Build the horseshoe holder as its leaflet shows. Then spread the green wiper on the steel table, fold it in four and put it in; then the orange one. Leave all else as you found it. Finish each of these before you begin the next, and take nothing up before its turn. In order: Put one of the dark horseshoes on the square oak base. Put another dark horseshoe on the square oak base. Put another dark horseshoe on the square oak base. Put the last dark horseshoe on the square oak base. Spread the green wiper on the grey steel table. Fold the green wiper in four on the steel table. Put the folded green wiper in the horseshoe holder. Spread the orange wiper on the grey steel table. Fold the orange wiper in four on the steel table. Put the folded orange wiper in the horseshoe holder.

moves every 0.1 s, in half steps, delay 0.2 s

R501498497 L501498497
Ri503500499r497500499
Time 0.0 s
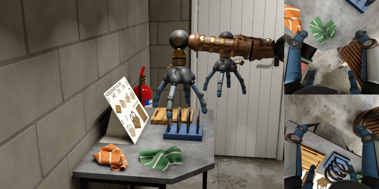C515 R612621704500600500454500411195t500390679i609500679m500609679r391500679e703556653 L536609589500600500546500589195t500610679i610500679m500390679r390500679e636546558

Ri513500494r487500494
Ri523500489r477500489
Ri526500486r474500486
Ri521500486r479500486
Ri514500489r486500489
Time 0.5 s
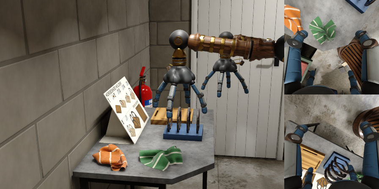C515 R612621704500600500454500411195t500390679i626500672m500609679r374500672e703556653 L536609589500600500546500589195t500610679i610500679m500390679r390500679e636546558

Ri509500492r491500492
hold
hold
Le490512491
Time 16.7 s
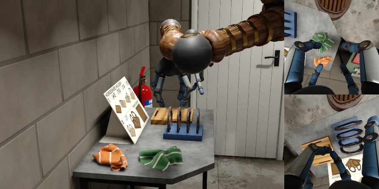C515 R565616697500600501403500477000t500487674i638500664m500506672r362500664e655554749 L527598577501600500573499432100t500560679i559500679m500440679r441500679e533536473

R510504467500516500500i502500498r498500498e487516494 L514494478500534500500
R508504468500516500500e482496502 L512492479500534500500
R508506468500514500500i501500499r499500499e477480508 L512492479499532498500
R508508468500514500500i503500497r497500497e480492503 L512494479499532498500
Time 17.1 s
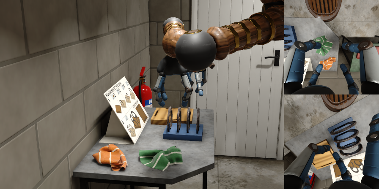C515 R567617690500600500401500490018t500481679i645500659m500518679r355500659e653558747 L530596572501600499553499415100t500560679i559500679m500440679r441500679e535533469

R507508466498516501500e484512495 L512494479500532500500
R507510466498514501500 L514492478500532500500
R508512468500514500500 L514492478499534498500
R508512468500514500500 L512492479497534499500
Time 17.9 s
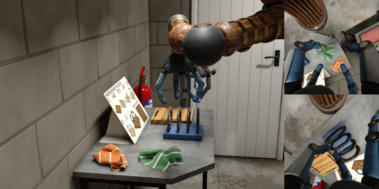C515 R570622676500600500401500513018t500481679i644500660m500519679r356500660e647562745 L534593564501600498505498400100t500560679i559500679m500440679r441500679e539529462

R505506484500508500500e484490503 L512494485500524500500
R503506484500508500500e481486506 L511496488500520500500
R504506486500506500500e482488504 L507496489500516500500
R503502490e489492504 L504496492500510500500
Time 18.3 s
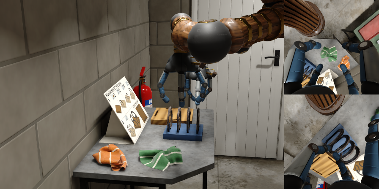C515 R570624672500600500402500519018t500481679i644500660m500519679r356500660e645563744 L537592560502600497482498402100t500560679i559500679m500440679r441500679e542526458

hold
hold
hold
L502500499
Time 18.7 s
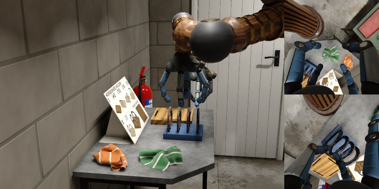C515 R571624670500600500402500522018t500481679i644500660m500519679r356500660e642561745 L537591558501600497474498403100t500560679i559500679m500440679r441500679e543526457

hold
R504498499 L503500501
L503500501
L502500499
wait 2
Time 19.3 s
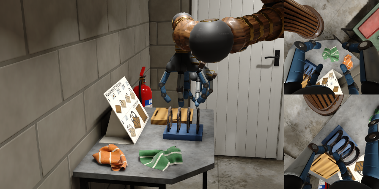C515 R571624670500600500402500522018t500481679i644500660m500519679r356500660e643561745 L537592559501600497474498403100t500560679i559500679m500440679r441500679e542526457

R503510497
R504522494
R504530494
R502536495
R502532495
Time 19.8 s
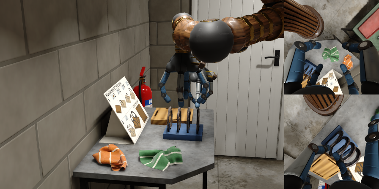C515 R571627669500600500402500522018t500481679i644500660m500519679r356500660e643562744 L537592559501600497474498403100t500560679i559500679m500440679r441500679e542526457

R503524497
R504518499
R502512499
hold
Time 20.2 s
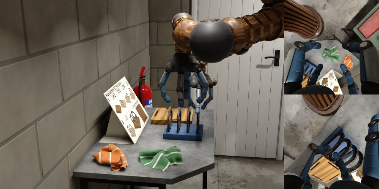C515 R571634669500600500402500522018t500481679i644500660m500519679r356500660e644565743 L537592559501600497474498403100t500560679i559500679m500440679r441500679e542526457

R502500499
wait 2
Rt500506500i502500498m500495500r498500498
hold
Rt500506500m500494500
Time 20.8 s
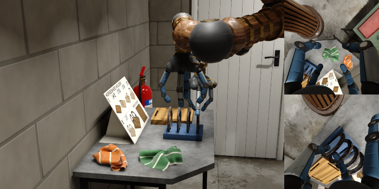C515 R571636669500600500402500522018t500481679i644500660m500519679r356500660e645566743 L537592559501600497474498403100t500560679i559500679m500440679r441500679e542526457

Rt500506499m500494499
Rt500506499m500494499
Rt500506497m500492496
Rt500514490i499500500m500477485r501500500
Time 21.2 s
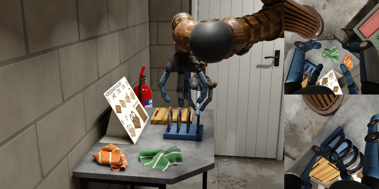C515 R571636669500600500402500522006t500488680i643500661m500514680r357500661e645566743 L537592559501600497474498403100t500560679i559500679m500440679r441500679e542526457

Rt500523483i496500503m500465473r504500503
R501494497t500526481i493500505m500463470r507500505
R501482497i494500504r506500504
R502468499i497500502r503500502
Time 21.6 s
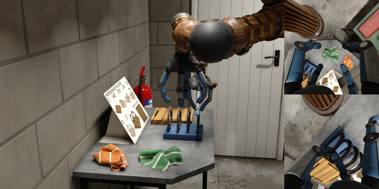C515 R571636669500600500402500522002t500490678i638500664m500512679r362500664e645566743 L537592559501600497474498403100t500560679i559500679m500440679r441500679e542526457

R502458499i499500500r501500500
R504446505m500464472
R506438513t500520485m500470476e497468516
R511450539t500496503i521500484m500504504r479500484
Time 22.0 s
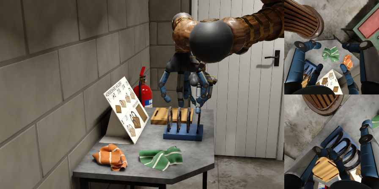C515 R571630669500600500402500522000t500495676i627500672m500506675r373500672e644564743 L537592559501600497474498403100t500560679i559500679m500440679r441500679e542526457

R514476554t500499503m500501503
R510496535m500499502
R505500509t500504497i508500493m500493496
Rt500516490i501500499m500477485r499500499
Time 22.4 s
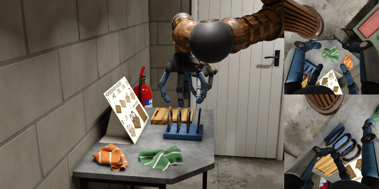C515 R573620676500600500402500522000t500491678i637500665m500509678r363500665e649557747 L537592559501600497474498403100t500560679i559500679m500440679r441500679e542526457

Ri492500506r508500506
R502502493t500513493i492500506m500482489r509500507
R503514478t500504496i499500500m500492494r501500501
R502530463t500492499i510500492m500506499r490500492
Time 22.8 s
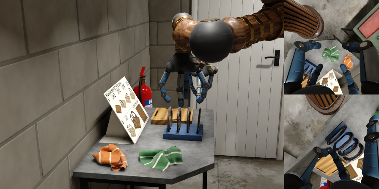C515 R573620677500600500402500522000t500493678i639500664m500507678r361500663e650557747 L537592559501600497474498403100t500560679i559500679m500440679r441500679e542526457

R501546460t500484502i511500492m500514501r490500492
R499552466t500487501m500514502r495500496
R500546481t500493501i505500496r495500496
R502536495i506500495
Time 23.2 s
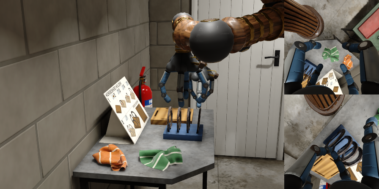C515 R573627671500600500402500522006t500486678i638500665m500511677r361500664e646562745 L537592559501600497474498403100t500560679i559500679m500440679r441500679e542526457

R504524499t500501500m500501500r495500496
R504514499r496500496
R502506499
hold
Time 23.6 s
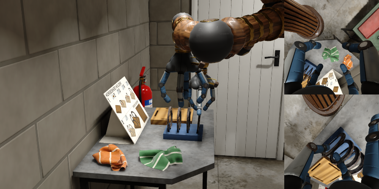C515 R573636669500600500402500522023t500479679i644500659m500521679r357500660e646566743 L537592559501600497474498403100t500560679i559500679m500440679r441500679e542526457

Rt500501500m500499500
hold
Rt500503500m500497500
Rt500505500m500495500
hold
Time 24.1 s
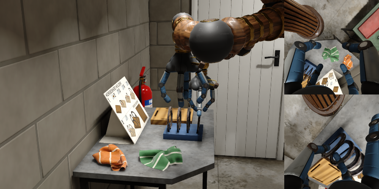C515 R573637669500600500402500522020t500480679i644500659m500520679r354500657e647566742 L537592559501600497474498403100t500560679i559500679m500440679r441500679e542526457

Rt500505500m500495500
Rt500505500m500495500
Rt500505500m500499500
Rt500505500
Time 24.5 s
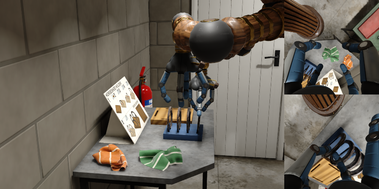C515 R573637669500600500402500522010t500486679i644500659m500516679r354500657e647566742 L537592559501600497474498403100t500560679i559500679m500440679r441500679e542526457

Rt500501499m500495498
Rt500511493i499500501m500480489r504500504
Rt500519486i495500504m500467477r507500506
Rt500525482i492500507m500462470r508500506
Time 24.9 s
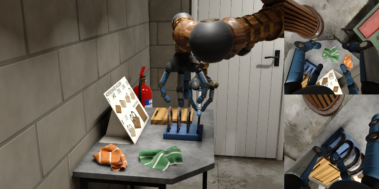C515 R573636669500600500402500522006t500489679i644500659m500515680r354500658e647566742 L537592559501600497474498403100t500560679i559500679m500440679r441500679e542526457

Ri491500507m500463471r508500506
Ri492500506r508500506
Ri492500506r508500505
Ri492500505r508500505
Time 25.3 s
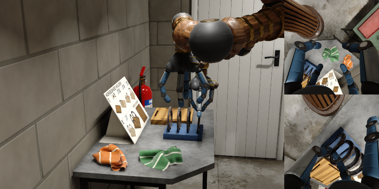C515 R573637669500600500402500522002t500491678i636500666m500512678r363500665e647566742 L537592559501600497474498403100t500560679i559500679m500440679r441500679e542526457

Rr508500505
R502492499i498500501r508500505
R502488499i496500502r509500505
R502484499i495500503r508500504
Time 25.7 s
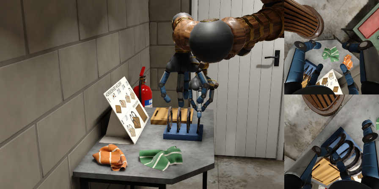C515 R573637669500600500402500522002t500491678i627500672m500512678r373500671e647566742 L537592559501600497474498403100t500560679i559500679m500440679r441500679e542526457

R504480499
R503472497i496500502r505500502
R501464497
R502456499
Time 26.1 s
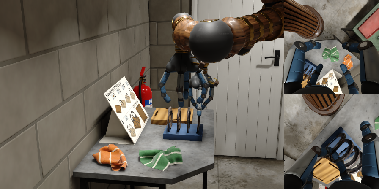C515 R573633669500600500402500522002t500491678i623500674m500512678r382500676e646565743 L537592559501600497474498403100t500560679i559500679m500440679r441500679e542526457

R504452505i498500501e493478511
R508454529e514468516
R515464556e543462521
R521480581e572462520
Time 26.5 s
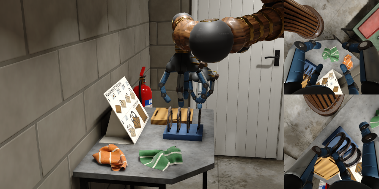C515 R574624670500600500402500522002t500491678i620500676m500513678r385500677e645562744 L537592559501600497474498403100t500560679i559500679m500440679r441500679e542526457

R525490599e588460516
R525496604e588462510
R519498599500498500500e572464505
R502496582502486499500e539464508
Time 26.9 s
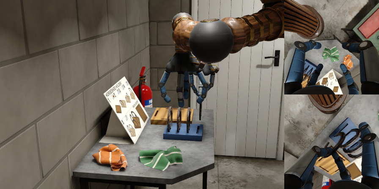C515 R578621689500600500402500522002t500491678i619500676m500513678r385500677e661554748 L537592559501600497474498403100t500560679i559500679m500440679r441500679e542526457

R490494563502472499500e510466509
R480494553502466499500e496466512
R476496548501464502500e489468510
R476494548501464502500e489470510
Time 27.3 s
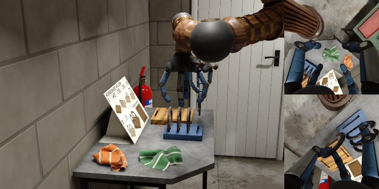C515 R578621707501600500400501507002t500491678i619500676m500513678r385500677e672546750 L537592559501600497474498403100t500560679i559500679m500440679r441500679e542526457

R476494548503464501500e484472510
R477494550502464499500e480476509
R477494550500464500500e482476508
R476494548501464502500e484474508
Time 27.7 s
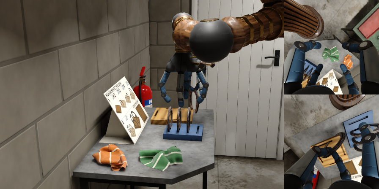C515 R572621718500600500402500479002t500491678i619500676m500513678r385500677e670539752 L537591559501600497474498403100t500560679i559500679m500440679r441500679e542526457

R476494548501462502500
R476494548502462499500
R476492548503464501500
R476492548501464502500
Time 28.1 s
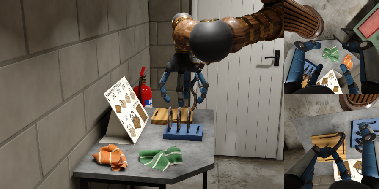C515 R566621730501600500412500452002t500491678i619500676m500513678r385500677e667534754 L537592559501600497474498403100t500560679i559500679m500440679r441500679e542526457

R477494550501464502500
R477494550501464502500
R478494548502464499500
R478494548502464499500e470484504
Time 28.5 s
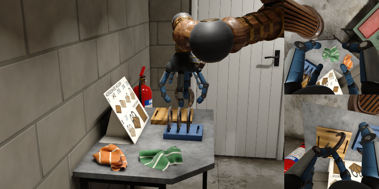C515 R560620741500600499429500429002t500491678i619500676m500513678r385500677e663531754 L537592559501600497474498403100t500560679i559500679m500440679r441500679e542526457

R476494548501464502500e473488503
R476494548501464502500e471492501
R476492548503464501500e466494501
R476492548503464501500e466494501
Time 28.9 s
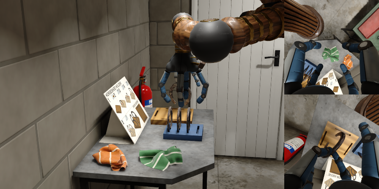C515 R555620753500600499452500412002t500491678i619500676m500513678r385500677e658528755 L537592559501600497474498403100t500560679i559500679m500440679r441500679e543526457

R479498543501466502500e468498500
R485514530501476502500e474508498
R493528517503486501500e478518497
R498528507e484518497
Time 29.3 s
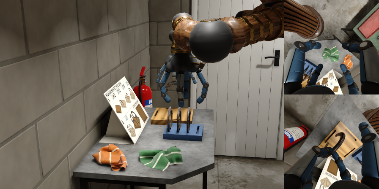C515 R549621763500600499476499403002t500491678i619500676m500513678r385500677e652527755 L537592559501600497474498403100t500560679i559500679m500440679r441500679e543526457

R502520499e489514498
R503508497
R503498497500500500500
hold
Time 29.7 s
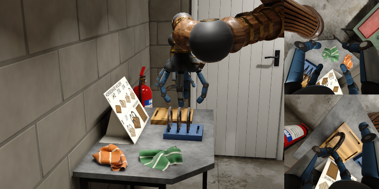C515 R549627765500600500481500402002t500491678i619500676m500513679r385500677e650530755 L537592559501600497474498403100t500560679i559500679m500440679r441500679e543526457

hold
hold
hold
R502492495
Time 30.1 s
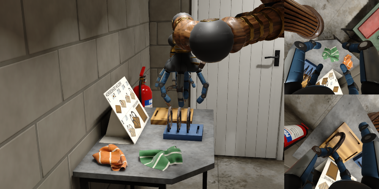C515 R549627765500600500481500402002t500491678i619500676m500513678r385500677e650531755 L537592559501600497474498403100t500560679i559500679m500440679r441500679e543526457

hold
hold
R501494497
hold
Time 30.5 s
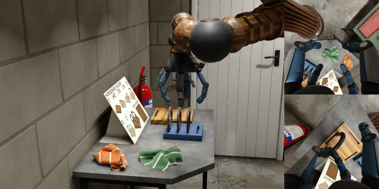C515 R549627765500600500481500402002t500491678i619500676m500513679r385500677e650531755 L537592559501600497474498403100t500560679i559500679m500440679r441500679e543526457

hold
R500498500
R499500503
R501502502
R501504497
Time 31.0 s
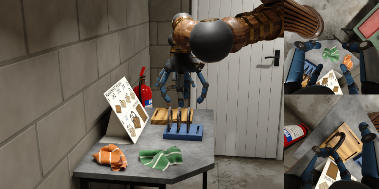C515 R549627765500600500481500402002t500491678i619500676m500513678r385500677e650531755 L537592559501600497474498403100t500560679i559500679m500440679r441500679e543526457

R501506497
R501504497
R501504497
R501506496
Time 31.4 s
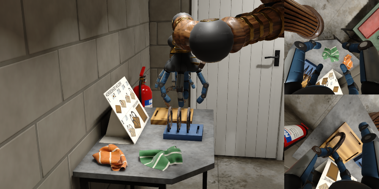C515 R548629766500600500481500402002t500491678i619500676m500513678r385500677e649532754 L537592559501600497474498403100t500560679i559500679m500440679r441500679e543526457

R501506497
R503504497
R503504497
R501504497
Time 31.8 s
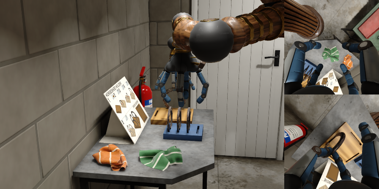C515 R548632766500600500481500402002t500491678i619500676m500513679r385500677e649534754 L537592559501600497474498403100t500560679i559500679m500440679r441500679e543526457

R501504497
R501504497
R503506497
R503506497
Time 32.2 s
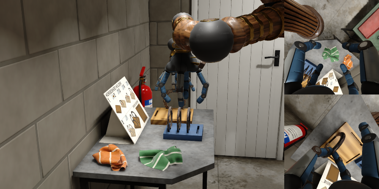C515 R548634765500600500481500402002t500491678i619500676m500513678r385500677e649535754 L537592559501600497474498403100t500560679i559500679m500440679r441500679e543526457

R501504497
R501504497
R503504497
R501506497
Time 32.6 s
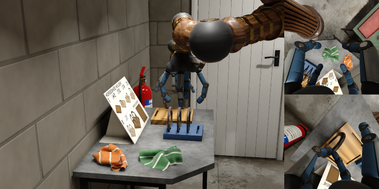C515 R548636766500600500481500402002t500491678i619500676m500513678r385500677e648536754 L537592559501600497474498403100t500560679i559500679m500440679r441500679e543526457

R501494497
hold
hold
hold
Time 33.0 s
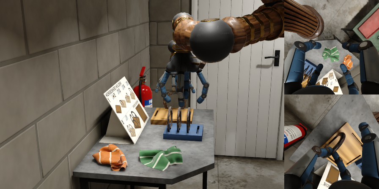C515 R549637765500600500481500402002t500491677i619500676m500513679r385500677e648537753 L537592559501600497474498403100t500560679i559500679m500440679r441500679e543526457

hold
hold
R501498497t500514491i499500500m499476485
Rt500503499i499500500m500496498
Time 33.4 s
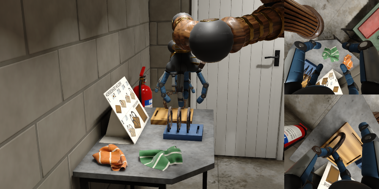C515 R548637766500600500481500402002t500491677i619500676m500513679r385500677e648537753 L537592559501600497474498403100t500560679i559500679m500440679r441500679e543526457

Rt500499500i501500500m500501500
Rt500499500i501500500m500501500
Rt500498499m500501499
Rt500498499m500502499
Rt500494500i509500495m500504499r490500495
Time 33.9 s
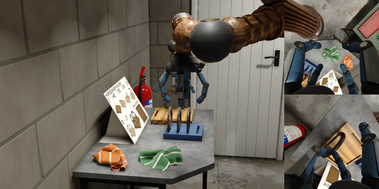C515 R548637766500600500481500402007t500489678i619500676m501515679r385500677e648537753 L537592559501600497474498403100t500560679i559500679m500440679r441500679e542526457

Rt500494501i515500491r483500491
Ri519500487r483500490
Ri517500488r484500489
R501488497i512500490r487500490
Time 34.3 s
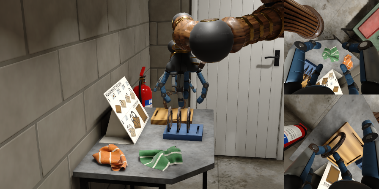C515 R548637766500600500481500402016t500483678i630500670m501518678r373500671e648537753 L537592559501600497474498403100t500560679i559500679m500440679r441500679e543526457

R501464497i507500494r488500491
R502442489500504500500i504500497
R505428471500512500500e504464507
R508434449500524500500i501500499e506466506
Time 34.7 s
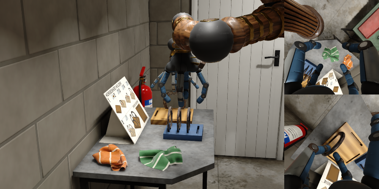C515 R548632765500600500480500402018t500482679i644500659m501519678r357500659e649535754 L537592559501600497474498403100t500560679i559500679m500440679r441500679e543526457

R511464420500538500500
R512492399500548500500
R513502390500552500500
R514504392498552501500e494522496
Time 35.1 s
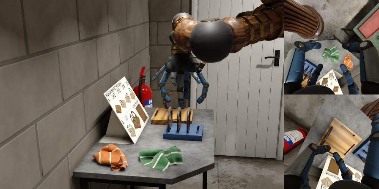C515 R550621752500600501458501409018t500482679i645500658m501519678r354500658e652529755 L537592559501600497474498403100t500560679i559500679m500440679r441500679e543526457

R514504392497552499500e488522496
R514502392497552499500e481528494
R513502390498552501500e480534492
R514502392500552500500e476536491
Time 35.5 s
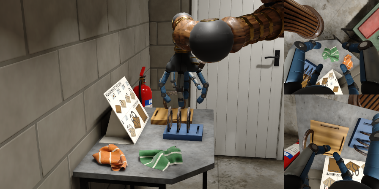C515 R552623728500600501426500433018t500482679i646500658m501519678r354500658e653534754 L537592559501600497474498403100t500560679i559500679m500440679r441500679e542526457

R514504392499552498500
R514504392497552499500
R514502392498552501500
R514502392498552501500
